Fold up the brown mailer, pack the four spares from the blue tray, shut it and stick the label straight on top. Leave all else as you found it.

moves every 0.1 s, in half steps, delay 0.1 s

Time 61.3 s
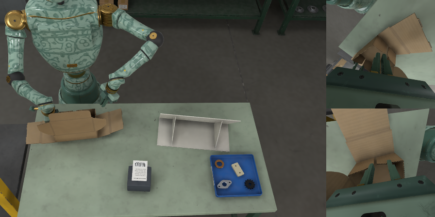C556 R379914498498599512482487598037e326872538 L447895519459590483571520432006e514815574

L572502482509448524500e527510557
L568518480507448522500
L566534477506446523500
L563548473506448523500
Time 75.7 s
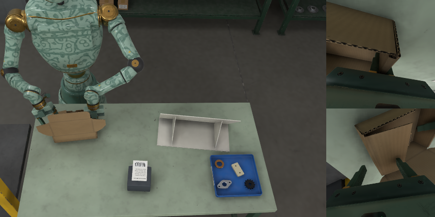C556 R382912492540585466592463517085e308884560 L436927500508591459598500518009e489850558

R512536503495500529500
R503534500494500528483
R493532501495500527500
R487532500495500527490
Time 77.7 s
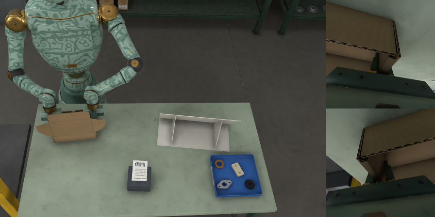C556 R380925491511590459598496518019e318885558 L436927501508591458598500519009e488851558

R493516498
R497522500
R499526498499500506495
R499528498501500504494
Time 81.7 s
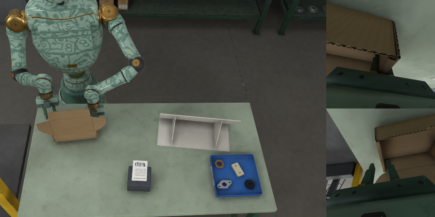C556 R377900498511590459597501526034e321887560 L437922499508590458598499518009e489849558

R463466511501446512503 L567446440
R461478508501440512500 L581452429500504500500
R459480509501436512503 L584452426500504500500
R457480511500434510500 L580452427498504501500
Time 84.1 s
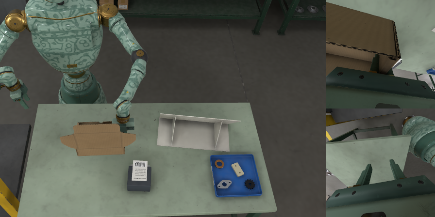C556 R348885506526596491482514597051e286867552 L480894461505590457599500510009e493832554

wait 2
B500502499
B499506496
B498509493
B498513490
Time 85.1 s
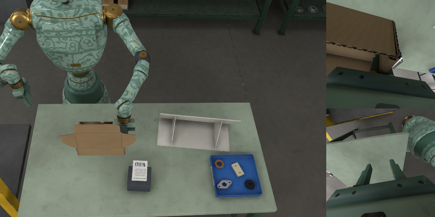C556 R351885510526596490486514598051e291867559 L482894460503590457600500506009e499832552

L501498502 B495533477
B495535474
B495538473
B494542470
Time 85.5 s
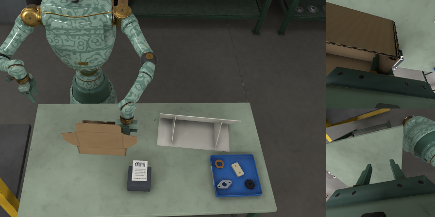C556 R357885517525596488493514599051e300867570 L484894458500590457600500499009e507832549

B494544468
B494547466
B493549465
B493552463
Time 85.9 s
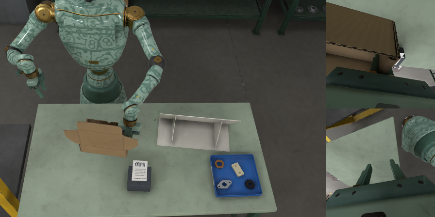C556 R366885526524596486502514599051e315867584 L487894456496590457599500490009e519832544

B493554461
B493554461
B493556460
B493557459
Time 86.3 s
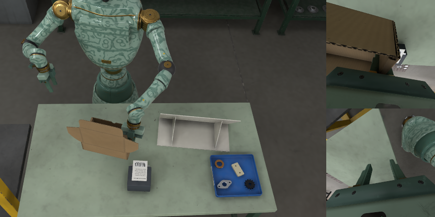C556 R378885536522596483514514598051e334867600 L490894452491590458598500478009e532832536

B492558459
B492560457
B493559458
B493559458
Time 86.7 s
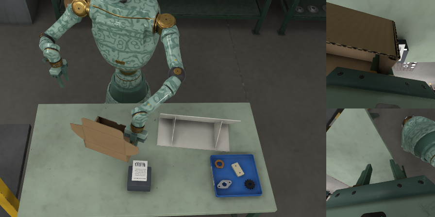C556 R392885546520596480526514595051e357867614 L493894448486590460594500466009e545832525

B492559457
B492559457
B493557459
B493556460
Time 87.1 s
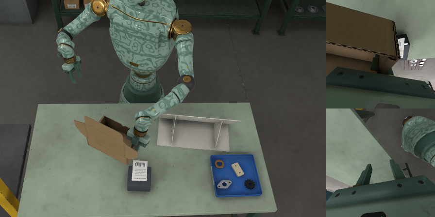C556 R408885553517596478538514591051e381867626 L495894443481590462589500454009e556832513

B492557460
B493554461
B493552463
B493551464
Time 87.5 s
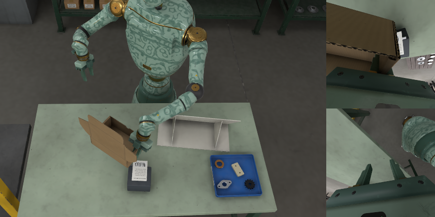C556 R424884558514596476549514586051e406867633 L497894438476590464583500444009e566832501

B494547466
B494545467
B494544469
B494540472
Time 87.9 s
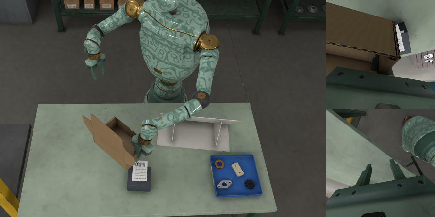C556 R437885561512596475558514580051e428867638 L497894434473590467576500435009e573832488

B495536474
B495534475
B496530478
B496527481
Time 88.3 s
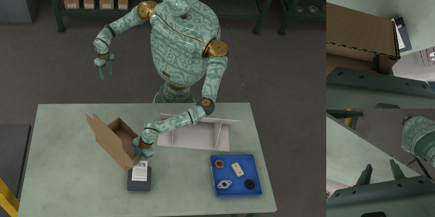C556 R448885562510596474564514575051e445867639 L497894430470590470571500429009e578832479

B496523484
B497519486
B498515489
B498511492
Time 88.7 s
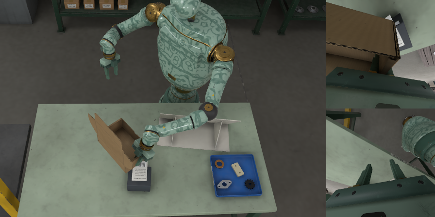C556 R455885562508596473568514572051e456867640 L498894428468590471567500426009e580832473

B499507495
hold
hold
hold
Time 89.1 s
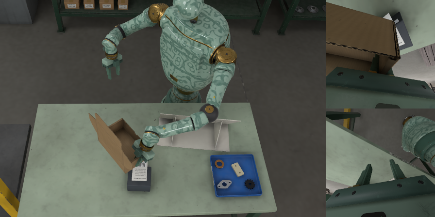C556 R458885562508596473569514571051e459867639 L498894428468590472566500425009e581832470

hold
hold
L534498488
L570498476
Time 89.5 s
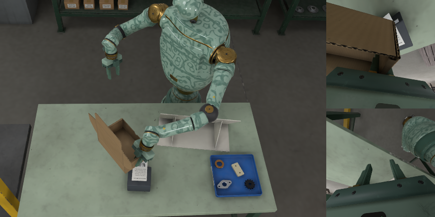C556 R457885562508596473569514571051e459867639 L498894428468590472566500425009e581832470

L594498464501498502500
L606500460
L610500459
L609500460
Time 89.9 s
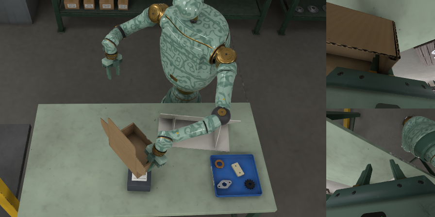C556 R457885562508596473569514571051e459867639 L516894421468590471566500425009e598831467

L607502462
L607504465e575488505
L609512470
L607516475500502500500
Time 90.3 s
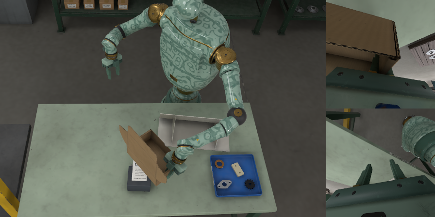C556 R457885562508596473569514571051e459867639 L540895413468590471566500425009e616830467

L606522480500504500500
L603526483500504500500
L599534486500504500500
L591546490502504499500
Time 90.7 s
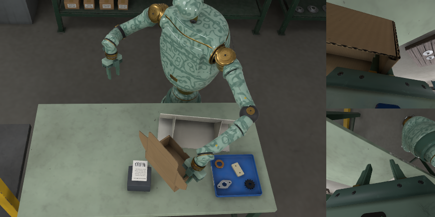C556 R457885562508596473569514571051e459867639 L562899408467590472564500423009e631829471

L561562493
L533578497500502500500
L511582501
L503574500
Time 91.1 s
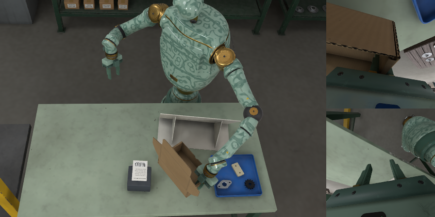C556 R457885562508596473569514571051e459867639 L577913406467590473562500422009e634833473

L500558503
L500542503
L500522503
hold
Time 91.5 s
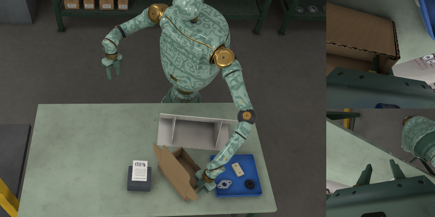C556 R457885562508596473569514571051e459867639 L577926406467590473562499422009e629841473

hold
L498506501500500500525
Le495498497
hold
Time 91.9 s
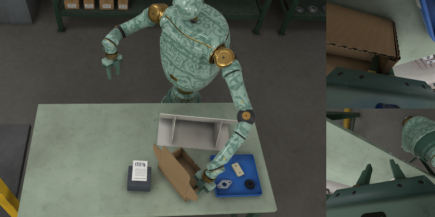C556 R457885562508596473569514571051e459867639 L577927406467591473562499422027e629841473

L500500500
L502496503
L513466510
L525432519
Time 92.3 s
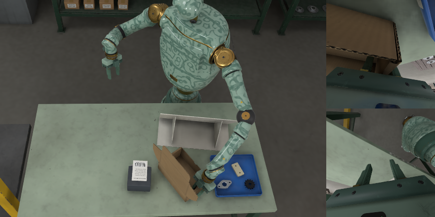C556 R457885562508596473569514571051e459867639 L577927406467591473562499422034e629840473

L535408526
L543404529501498502507
L571424529506490498500
L602450527511480494511
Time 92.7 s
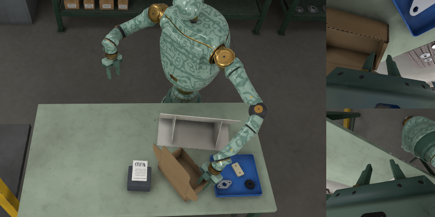C556 R457885562508596473569514571051e459867639 L584910411467590472563499422041e643829477

L621478525512470493500
L631494524512466493509
L635500524514464492500
L634500522514464492510
